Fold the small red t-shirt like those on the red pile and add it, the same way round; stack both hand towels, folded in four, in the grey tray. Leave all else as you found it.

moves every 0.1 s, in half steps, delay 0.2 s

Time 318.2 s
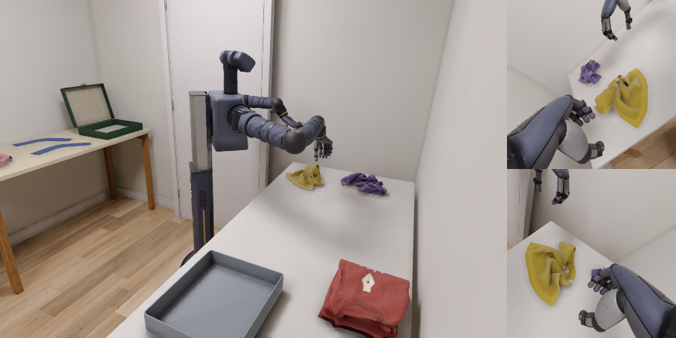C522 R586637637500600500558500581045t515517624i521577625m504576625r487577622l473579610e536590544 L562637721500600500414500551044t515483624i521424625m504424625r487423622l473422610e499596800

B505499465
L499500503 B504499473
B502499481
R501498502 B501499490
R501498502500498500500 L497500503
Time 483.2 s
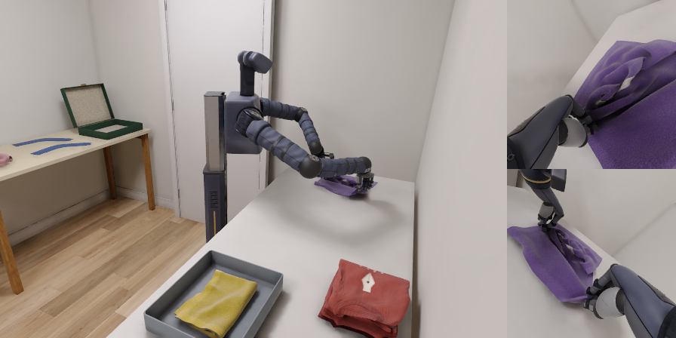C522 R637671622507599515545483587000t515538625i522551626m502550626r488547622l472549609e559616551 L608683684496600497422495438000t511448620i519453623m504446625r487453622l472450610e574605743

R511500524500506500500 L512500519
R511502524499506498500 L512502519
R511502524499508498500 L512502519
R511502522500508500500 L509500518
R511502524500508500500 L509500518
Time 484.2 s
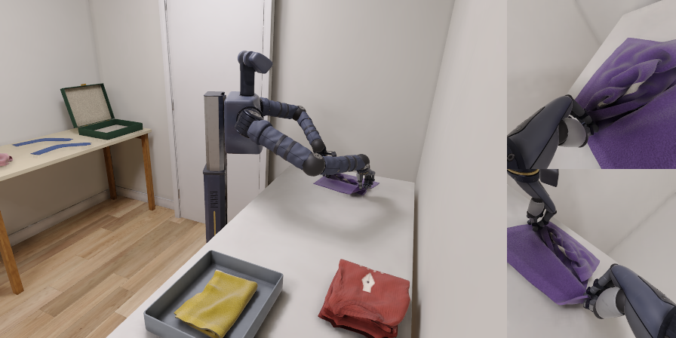C522 R642671632509599514554483582000t515538625i522550626m502550626r488547622l472549609e564616558 L613683692496600497422495438000t511448620i519453623m504446625r487453622l472450610e572603749

hold
hold
L493476492502498495500t507485492i501509495m501509496r500499500l500499500e506488493
L484454481505496492500t505496498i501503498m500504498r500495500l500496500e511482485
L470462462505494492500t504518504i501486502m500493500r500485500l499486501e517490467
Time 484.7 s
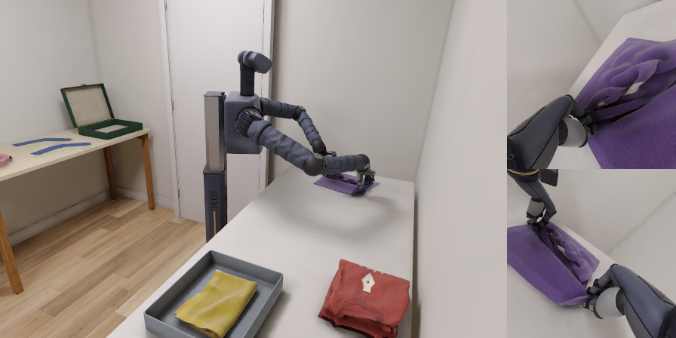C522 R642671632509599514554483582000t515538625i522550626m502550626r488547622l472549609e564616558 L612681691497600498422497437000t511448620i519453623m504445625r487453622l472450610e572602748

L459486445506494493500t503525504i501482502m500486501r500482500l500480500
L446500429505496496500t503527505i501484502m500488501r501487500
L442502422503496497500i501487502m500492500r500491500
L448502432505496496500i500492501r500495500l500496499
L461502451505496496500e511518440
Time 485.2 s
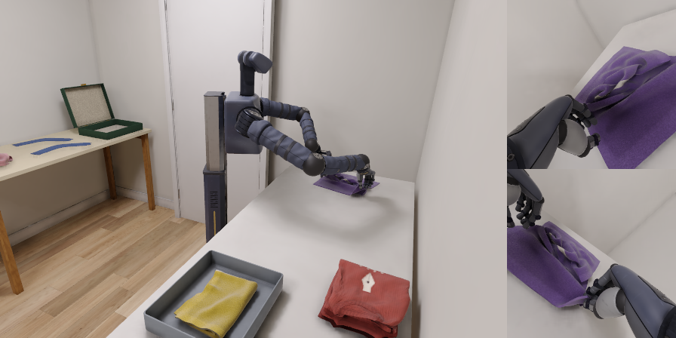C522 R642671632509599514554483582000t515538625i522550626m502550626r488547622l472549609e564616558 L600677674504600503425505434025t515474624i521435625m503432625r488433622l472430609e577605735

L479508474l500499500e506508466
L495512491r500499500
hold
hold
hold
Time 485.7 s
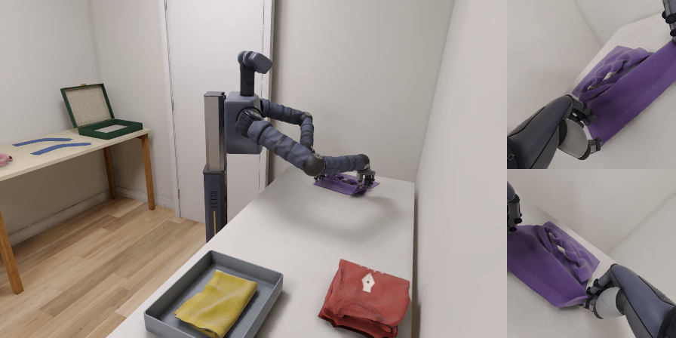C522 R642671632509599514554483582000t515538625i522550626m502550626r488547622l472549609e564616558 L596678669505600505426507433030t515476624i521431626m504431625r487430622l472428609e578608726

hold
L497510497
L495522493
L495528491
L495524491t500499500i500501500r500503500l500503500
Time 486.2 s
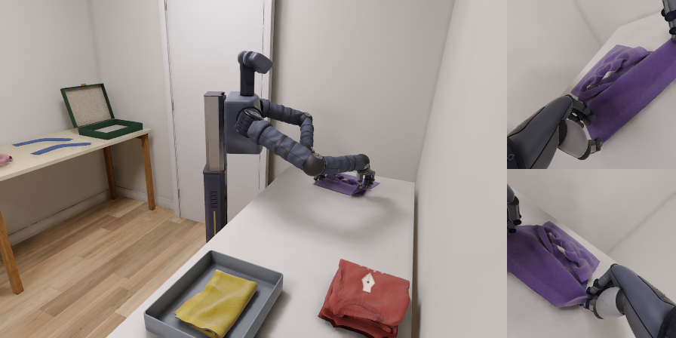C522 R642671632509599514554483582000t515538625i522550626m502550626r488547622l472549609e564616558 L595681669505600505426507433030t515476624i521431626m504431625r487430622l472428609e578610725

L496514495t501494499i500504499m501502500
Lt500498500i500503500
Lt501493498i500504499r500505500l500505500
R503500501500502500500 L500504500502500499500t502486496i500507498m500504499r500505500
Lt503476492i500512496m500506498l500504500
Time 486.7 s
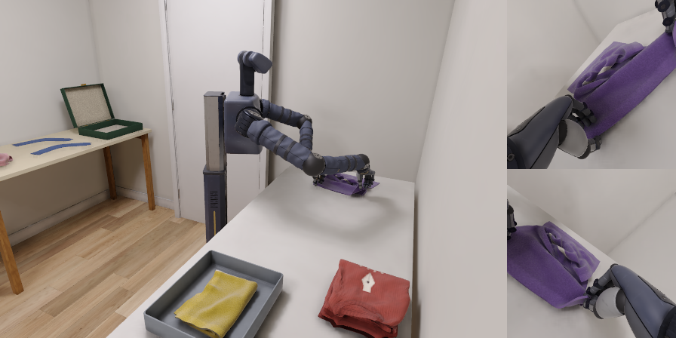C522 R642671632509599514554483582000t515538625i522550626m502550626r488547622l472549609e564616558 L595683667505600504426507433024t515472624i521434625m504433625r487434622l472432609e578612724

R500500500 L498504501501500497500t503476491i500513496m500507498
L498502501i500510497m500505498r500502500l500502500
Lt501486494i499510497m500504499r500503500l500503500
L499502498502500499500t501485493i499512496m500504499r500503500l500503500
Lt501486494i499512497l500503500
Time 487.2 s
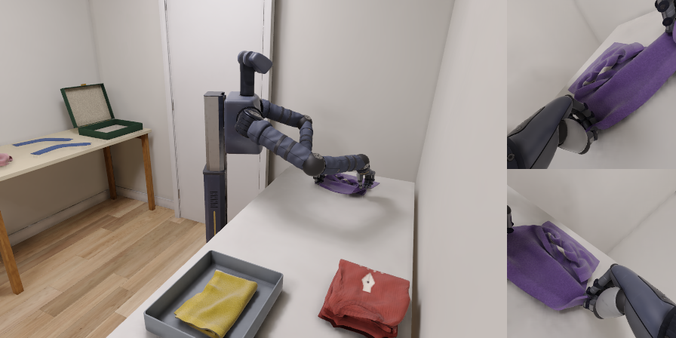C522 R642671632509599514555483582000t515538625i522550626m502550626r488547622l472549609e564616558 L595684668507600506426509433001t517456620i521440624m504440623r487439622l472437609e578612723

L497502499502500499500t501487495r500502500
Lt501486493i499513496m500504499r500502500l500502500
L500502500501500497500t502483492i499514495m500505499r500502500l500502500
L501502502503500497500t502482492i499515495r500502500
L501502502505500496500i500515495m500505499
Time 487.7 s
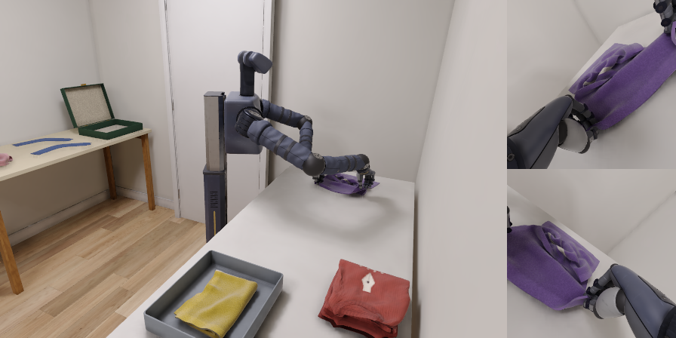C522 R642671632509599514555483582000t515538625i522550626m502550626r488547622l472549609e564616558 L595684667508599507427511433001t516456620i520440624m504442623r487443622l472441609e578613722

L501502502505500496500m500505498r500502500l500501500
L501502504505500496500t502481491i500517494m500506498l500502500
L501502504505500496500
Lr500501500
Lt502480490r500501500l500501500
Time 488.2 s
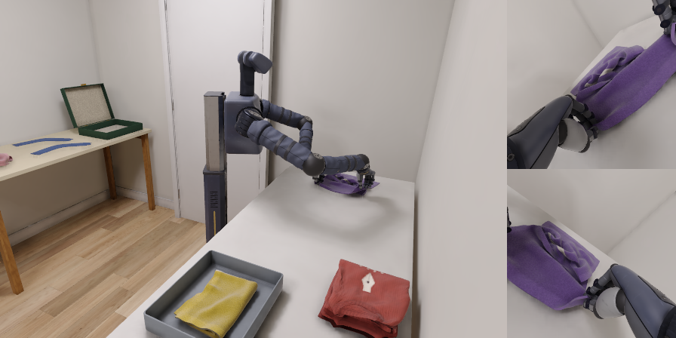C522 R642671632509599514555483582000t515538625i522550626m502550626r488547622l472549609e564616558 L595684668512599511427517434000t517456621i521440625m504443624r487445622l472443609e578613720

Li499517494m501506498
hold
Lt502479490r500501500
Ll500501500
R500498500 L503498501i498518493m500506497
R504494499502504499500 L504476505501502497500r500501500
R505486496501508497500 L505452509501504497500t502478489m500507497e510466513
R503476497503508497500 L507436512501506497500e511454517
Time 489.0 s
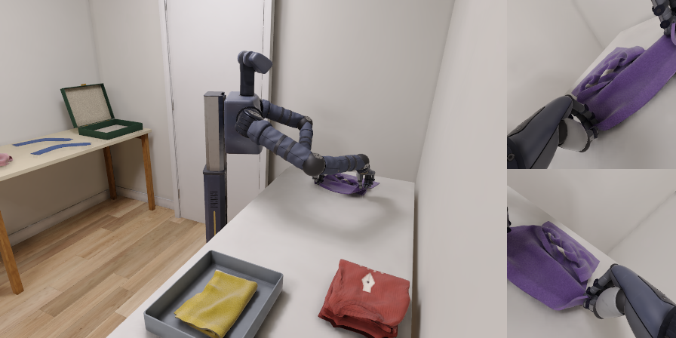C522 R643671632510598515555482581000t515538625i522550626m502550626r488547622l472549609e563616558 L595682668513598512427518434000t517456622i521440626m504443624r487447622l472445609e578612720

R502470499504508499500 L507430512501506497500l500501500e513440516
R502466499502510499500 L508428514501506497500e514420509
R501460497501510497500 L508428516504506499500e513404501
R499450496505514496500 L511426517505510496500e508396505
R494442496506520493500 L514424518504512494500e499402513
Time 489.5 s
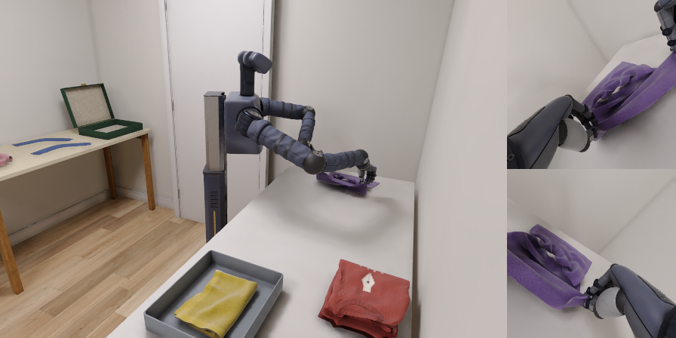C522 R644663631513598516562480576000t514538625i522550626m502550626r488547622l472549609e563612554 L597664672516598513424521439000t517456622i521440626m504444624r487447622l472446609e582593724

R489430494506524493500e487468466 L517420521505514492500e494398511
R486420491506524493500 L520418524506514493500e485406521
R484410487506524493500 L522416524506514493500e480426531
R482410486506524493500 L521418522505514492500e477440541
R482410488506524493500 L522418517505514492500e475442540
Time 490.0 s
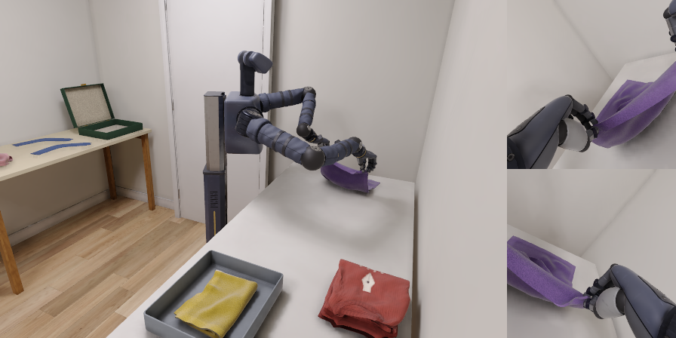C522 R641643629523596517574472560000t514538625i522550626m502550626r488547622l472549609e559605546 L603642678524596515418528450000t517456621i521440626m504444624r487447622l472446609e579569729

R482414488506522493500 L518420514505512492500e473444536
R482418488506520493500 L514422509503512492500e472450532
R480424488503518492500 L513424506503514492500e471456531
R479426489502516493500 L512426504503514492500e470460529
R479428489503516492500 L512428504503512492500e472466528
